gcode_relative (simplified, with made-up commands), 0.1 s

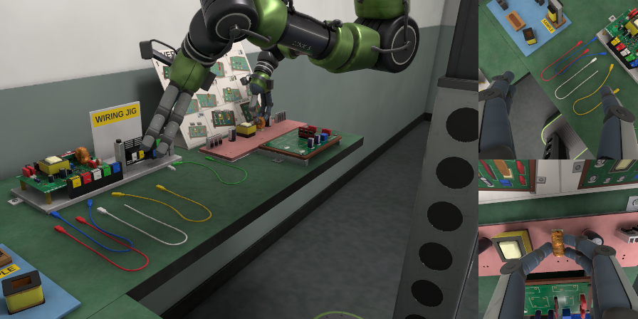R 520 -170 57, 0 0 -100, 0 -100 0, 13, tips 0 -16 145, 12 15 146, -12 15 146. L 282 489 214, 30 40 -87, 73 -68 -6, 126, tips 0 75 145, 12 -74 147, -12 -74 147. Base. Camera -206 908 418, 56 -74 -37, -80 -60 1

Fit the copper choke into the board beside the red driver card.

T1 G91 G1 X-0.2 Y-0.1 Z0.6 A0.0 B0.0 C0.0 S0.0
